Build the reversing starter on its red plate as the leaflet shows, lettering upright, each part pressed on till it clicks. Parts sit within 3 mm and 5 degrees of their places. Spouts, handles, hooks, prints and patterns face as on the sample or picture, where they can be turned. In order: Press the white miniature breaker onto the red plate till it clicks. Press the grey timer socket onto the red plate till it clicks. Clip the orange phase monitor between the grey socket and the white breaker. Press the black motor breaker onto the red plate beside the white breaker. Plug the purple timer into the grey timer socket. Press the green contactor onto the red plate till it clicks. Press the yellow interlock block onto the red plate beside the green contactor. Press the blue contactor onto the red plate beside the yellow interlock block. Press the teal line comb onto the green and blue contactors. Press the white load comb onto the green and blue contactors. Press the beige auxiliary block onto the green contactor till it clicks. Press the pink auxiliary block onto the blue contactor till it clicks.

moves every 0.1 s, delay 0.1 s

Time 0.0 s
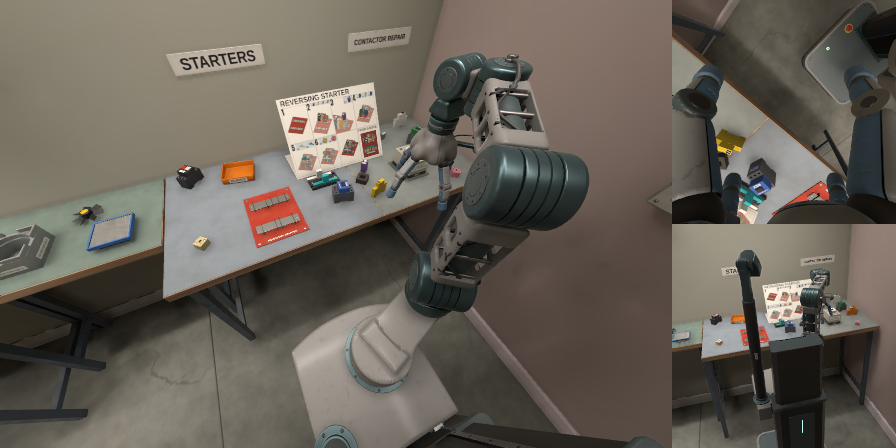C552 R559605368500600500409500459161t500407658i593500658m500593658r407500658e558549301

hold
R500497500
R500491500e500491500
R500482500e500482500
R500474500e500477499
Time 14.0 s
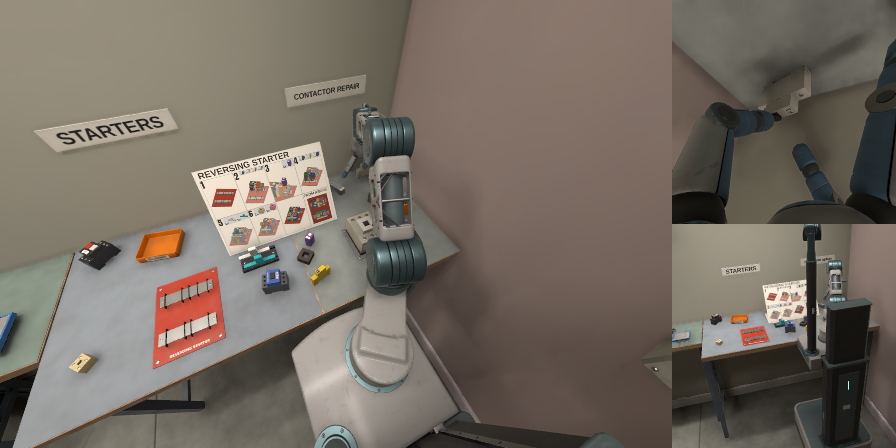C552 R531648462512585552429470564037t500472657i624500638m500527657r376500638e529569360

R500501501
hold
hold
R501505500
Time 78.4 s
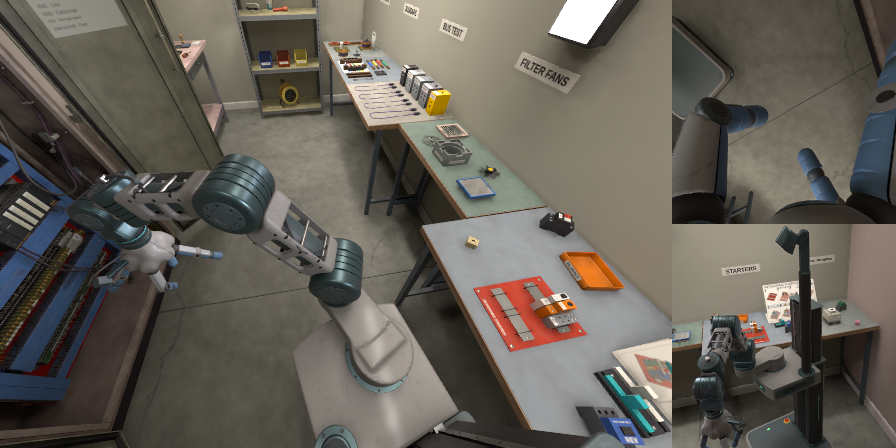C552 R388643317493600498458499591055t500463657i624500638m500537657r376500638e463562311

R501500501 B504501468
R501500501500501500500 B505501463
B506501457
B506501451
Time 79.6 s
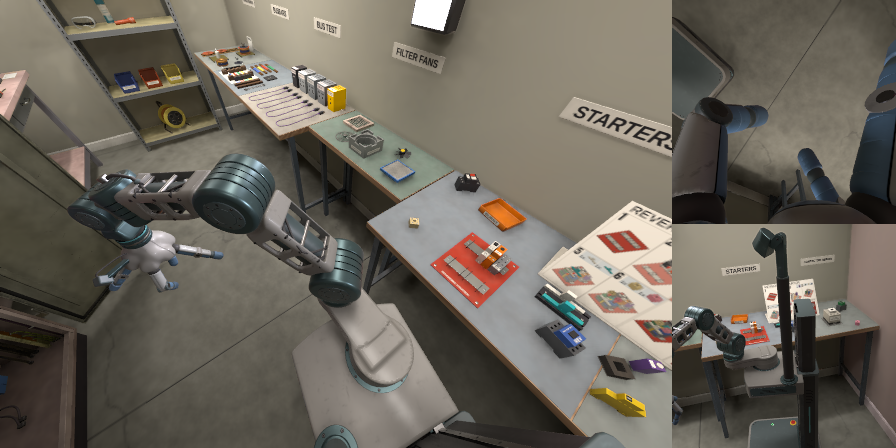C552 R389643318493600498458499591055t500463657i624500638m500537657r376500638e463562311

B511500415
B511500414
B511500412
B511500411
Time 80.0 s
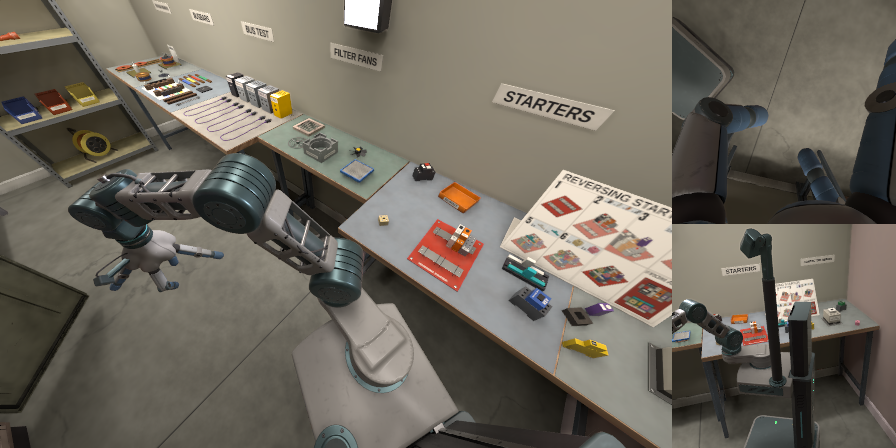C552 R389643318493600498458499591055t500463657i624500638m500537657r376500638e463562311

B511500411
B512500410
B512500410
B511500410
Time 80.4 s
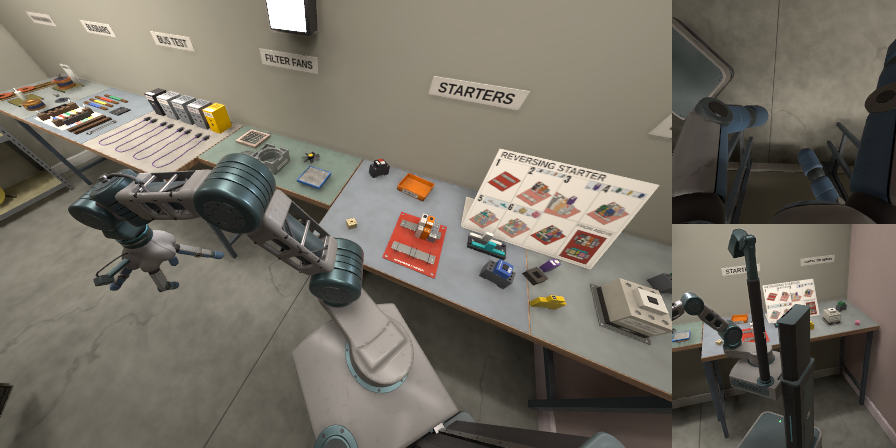C552 R389643318493600498458499591055t500463657i624500638m500537657r376500638e463562311

B511500412
B511500415
B511500416
B511500418
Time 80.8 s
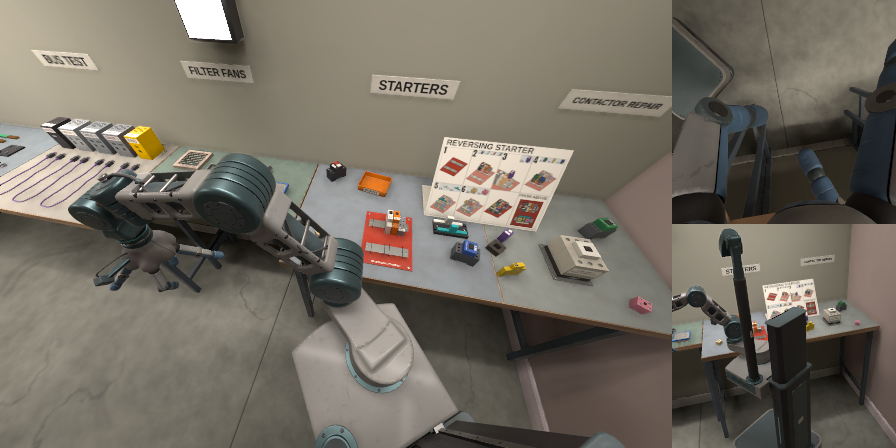C552 R389643318493600498458499591055t500463657i624500638m500537657r376500638e463562311

B511500421
B510501424
B509501428
R500499499 B509501432
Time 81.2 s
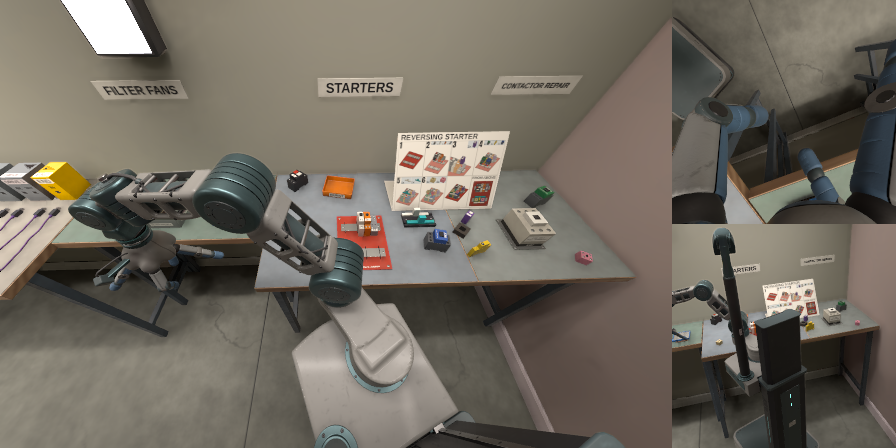C552 R389643318493600498458499591055t500463657i624500638m500537657r376500638e463562311

B509501437
B508501441
B507501446
B507501452
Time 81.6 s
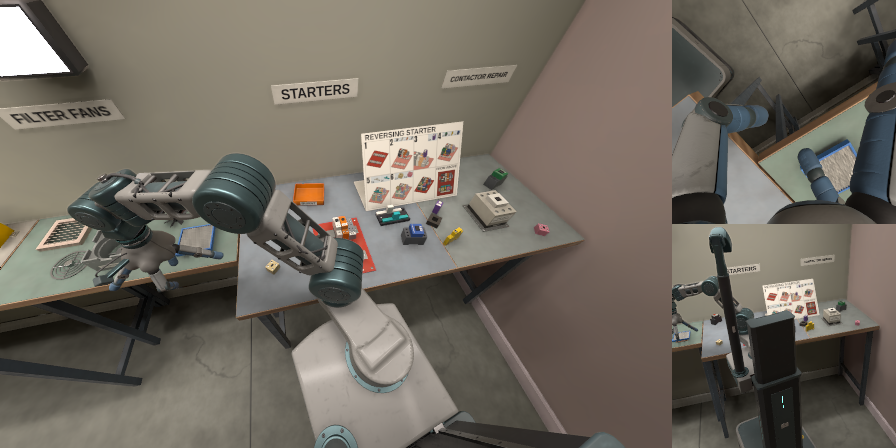C552 R389643318493600498458499591055t500463657i624500638m500537657r376500638e463562311

R500500499 B506501458
B505501464
B505501470
B504501476
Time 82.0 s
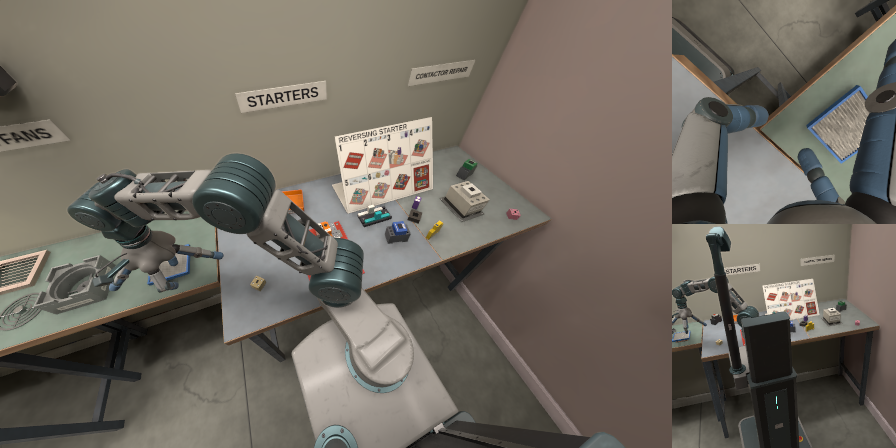C552 R389643318493600498458499591055t500463657i624500638m500537657r376500638e463562311

B503501481
R500500499 B502501488
hold
hold
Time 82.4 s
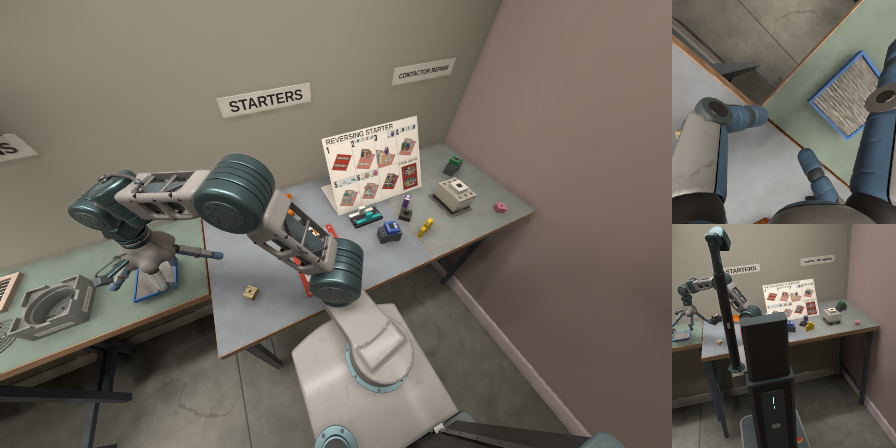C552 R388643318493600498458499591055t500463657i624500638m500537657r376500638e463562311

hold
hold
hold
hold
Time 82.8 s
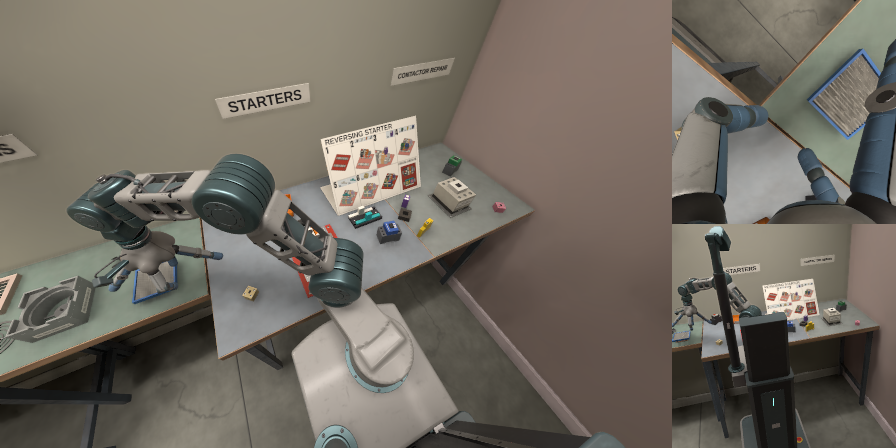C552 R388643317493600498458499591055t500463657i624500638m500537657r376500638e463562311

hold
R501500506t500497500m500503500 B500500500
R501501513500501500500
R502502525500504500500
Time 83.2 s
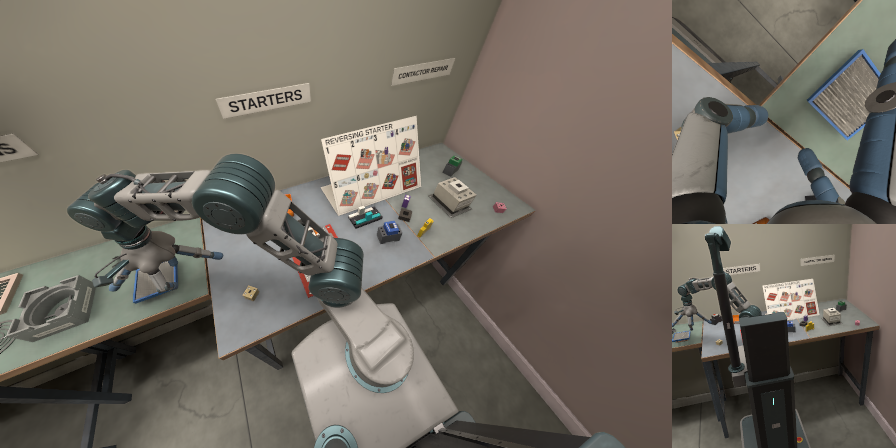C552 R388643318493600498458499591055t500463657i624500638m500537657r376500638e463562311

R503503535499506501500
R504504544499508501500
R504504550499510501500
R503504551500510502500
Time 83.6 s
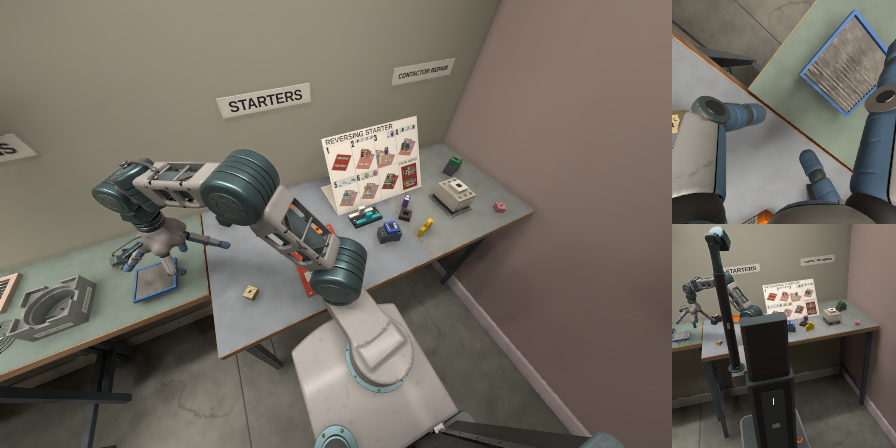C552 R389644332492600498466499594060t500460657i624500638m500540657r376500638e463564317

R504504551500510502500
R505504551500510502500
R504505551500511501500
R503505551500510501500
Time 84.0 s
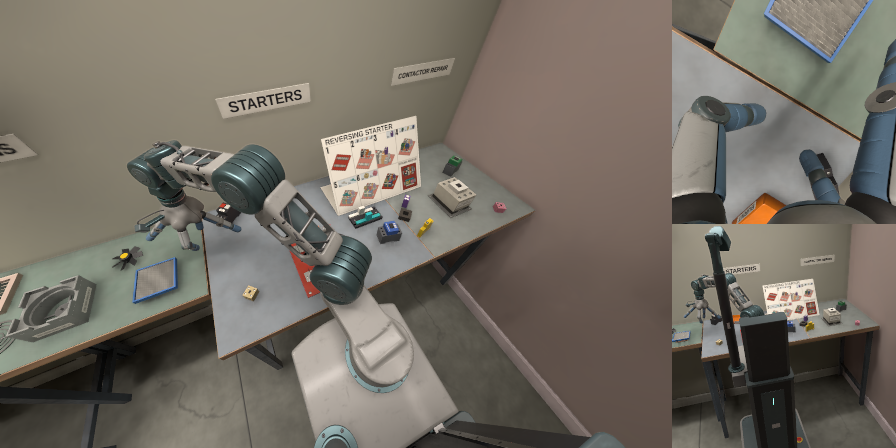C552 R391646354490599499480499598060t500460657i624500638m500540657r376500638e463568327

R503504551500510502500
R504504551500510502500
R504504550500510502500
R502504546500509502500
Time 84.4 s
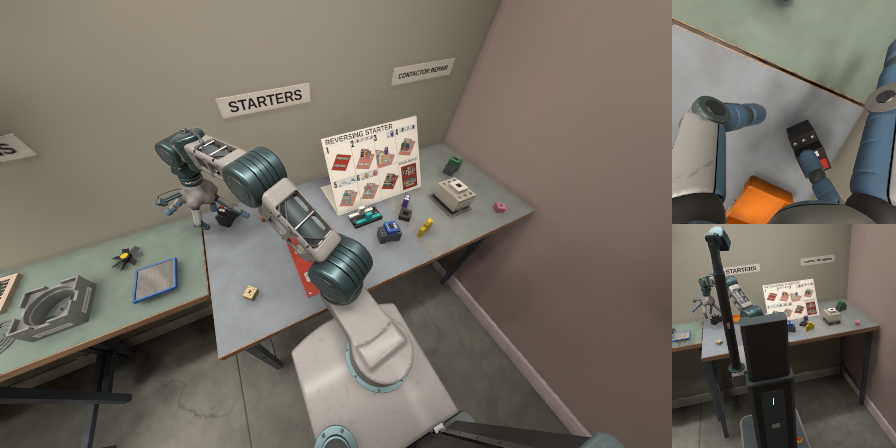C552 R392648376488599500495500600060t500460657i624500638m500540657r376500638e461576338

R502504540500508501500
R503505528501505501500
R502506516e496512504
R501503507
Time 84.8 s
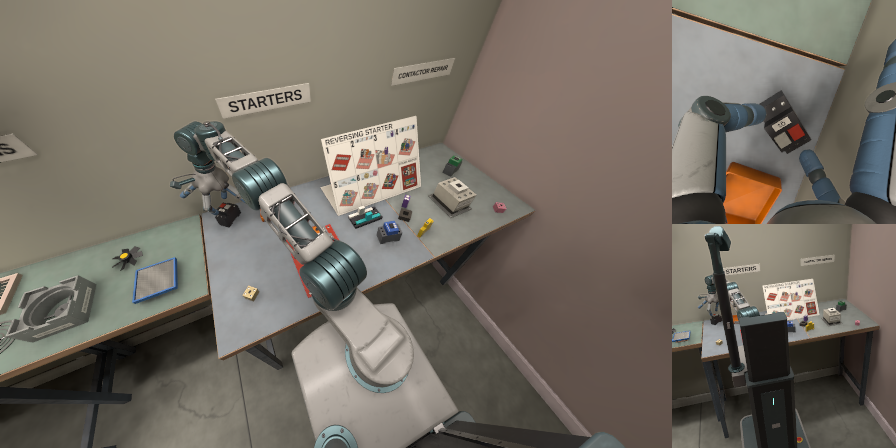C552 R394650392487599501507500600060t500460657i624500638m500540657r376500638e458589347

hold
hold
hold
hold
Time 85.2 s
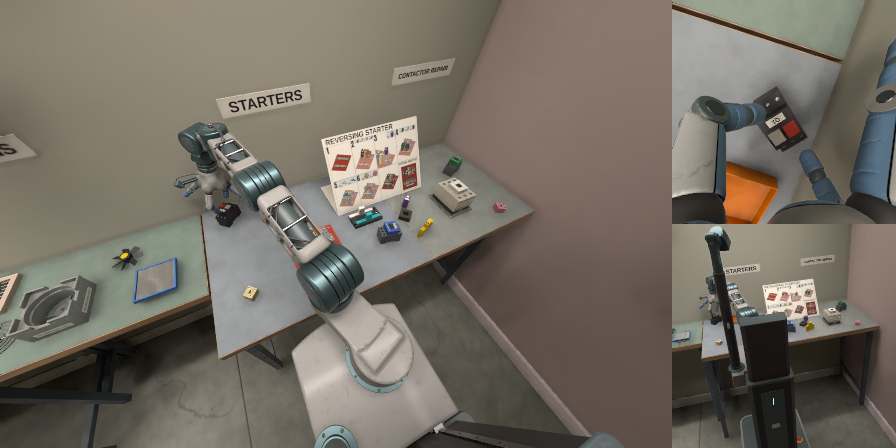C552 R394651394486599501507499600060t500460657i624500638m500540657r376500638e457590347

hold
R500504500
R499508500
R499512500499500499500
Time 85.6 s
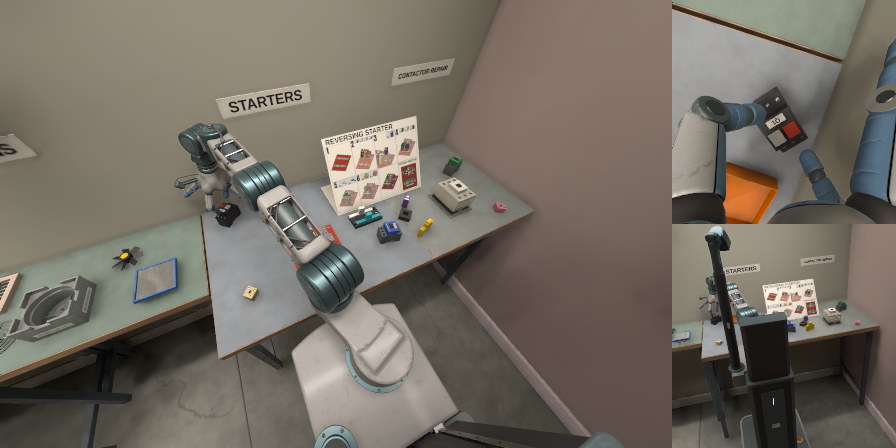C552 R394653394486599501507500600060t500460657i624500638m500540657r376500638e457590347

R499514500t500505500m500495500
R500514501500500500500t500511500m500489500
R500510500t500511500m500489500
R500504500t500511500m500489500
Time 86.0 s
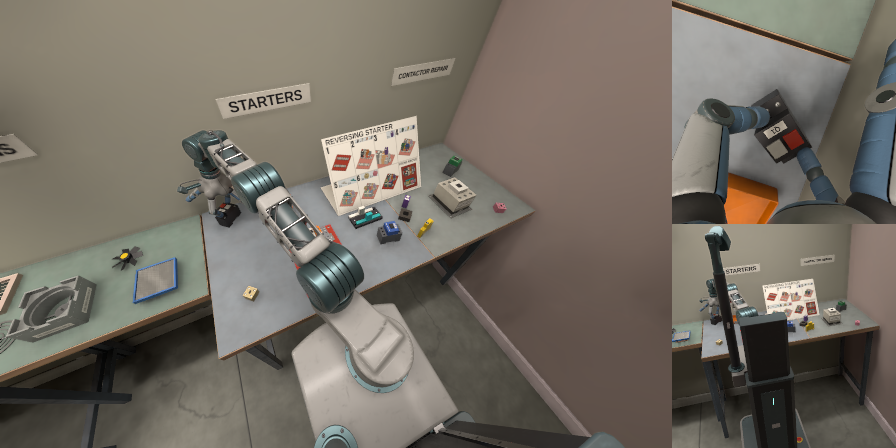C552 R394658394487599501507500600047t500468657i624500638m500533657r376500638e456591347

R500502500t500505497i499500501m500490496r501500501
Rt500515492i496500503m500474487r504500503
Rt500525485i493500506m500461475r507500506
R500499500i493500506m500461476r507500506
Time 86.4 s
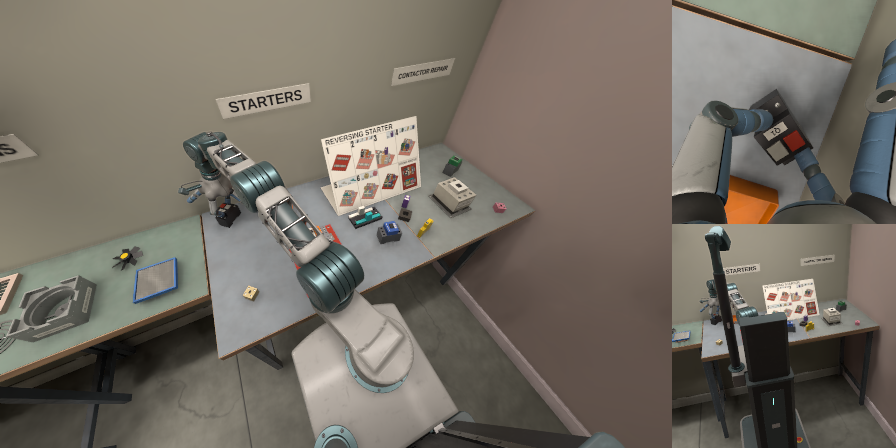C552 R393659394486599501507500600041t500470656i621500640m500530657r379500640e456590347

R500494500t500527486i493500505m500461476r507500505
R502488500t500526487i493500505r507500505
R513483495500498500500i493500505r507500505e513477497
R526479488500496500500i493500505r507500505e524458491
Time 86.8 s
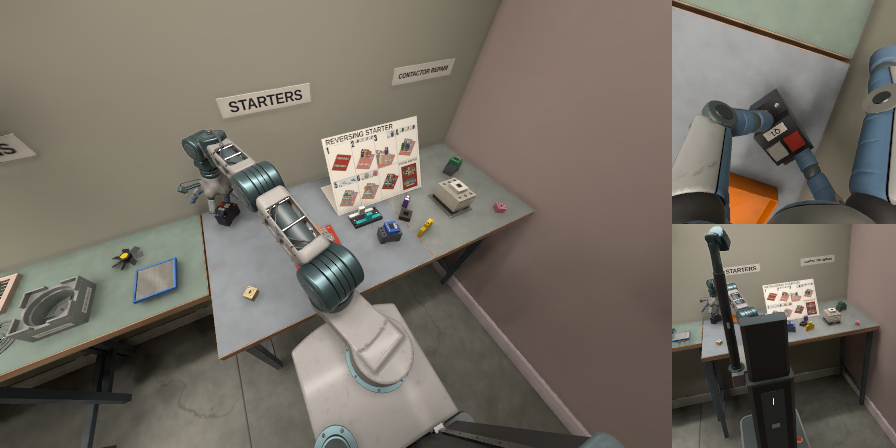C552 R394657394487599501506500600040t500471656i613500647m500529657r387500647e457590346

R538480483500492500500i493500505r507500505
R544483480500488500500i493500504r507500504
R547486478499486500500
R548485478499486500500
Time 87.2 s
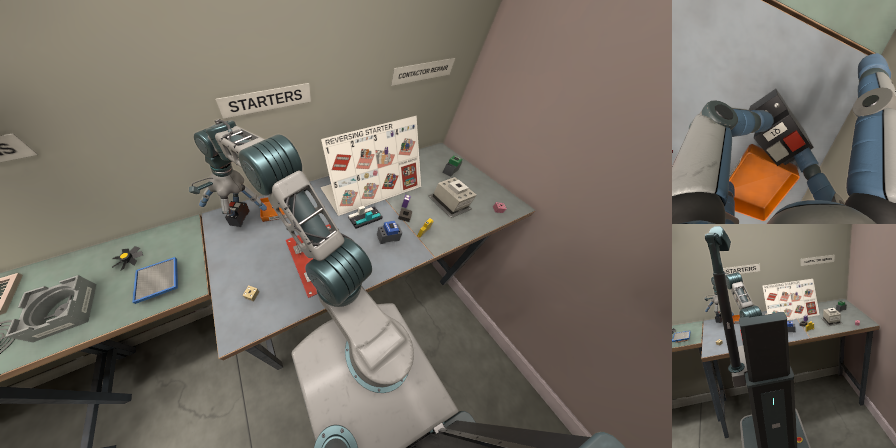C552 R410650387486599500493499600040t500471656i605500653m500529657r395500653e469571341

R549485478499486499500i497500501r504500502
R548486478499486499500i496500502r504500502
R548486478499486499500
R548486478499485499500i496500502r503500501
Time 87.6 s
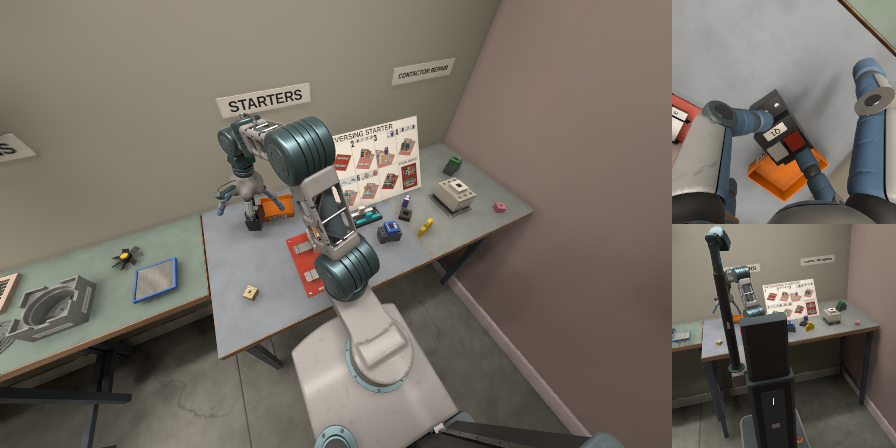C552 R431644378487599497472500596040t500471656i600500654m500529657r400500655e486558333

R548486478499485499500
R548486478499486499500
R548486478499486499500
R547486479499486499500
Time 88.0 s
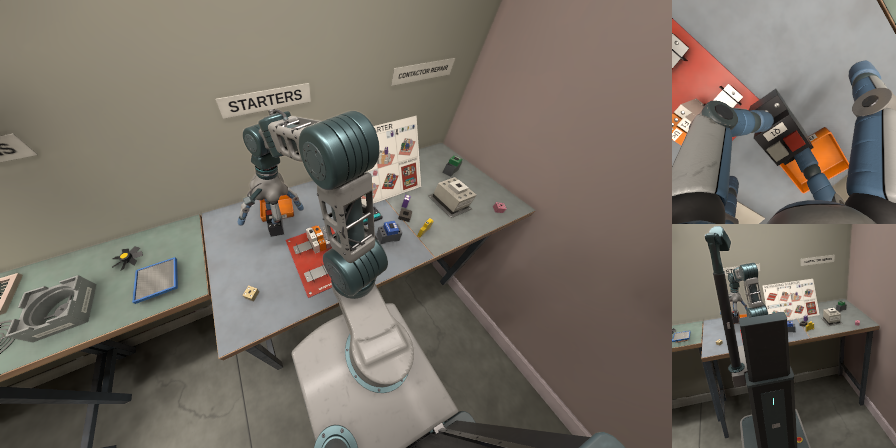C552 R451639369488599494453500588040t500471656i598500656m500529657r402500655e502551324

R544488480499487499500
R540491482499489500500
R529496486499493500500
R518501492499497499500
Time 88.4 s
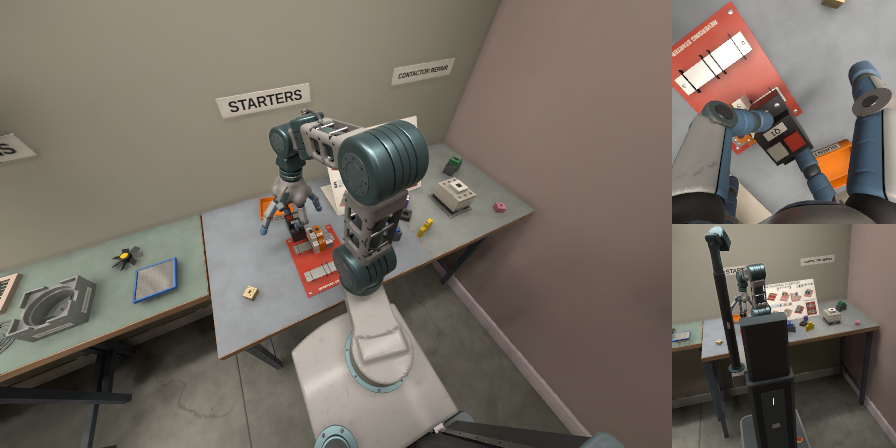C552 R469635361489599492438499579040t500471656i597500656m500529657r402500655e517549313

R507502497
R502500500
hold
hold
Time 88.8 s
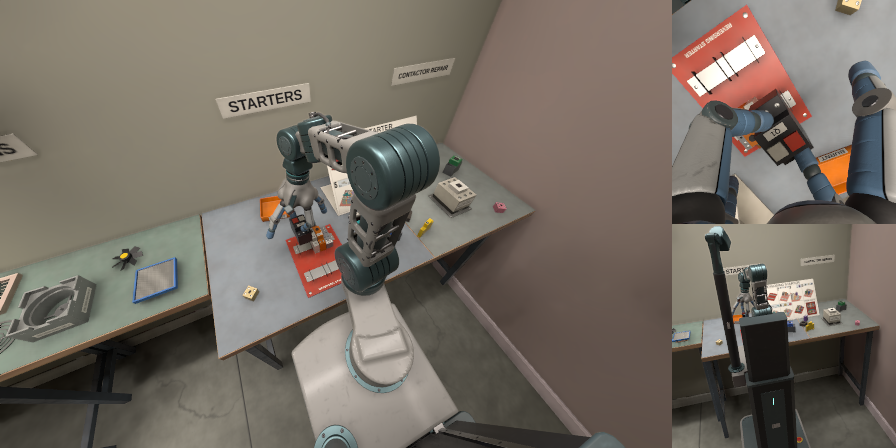C552 R472636359490599491437500578040t500471656i597500656m500529657r402500655e520549311

R500505500501501500500
R500513500501503500500
R500522499
R500527500
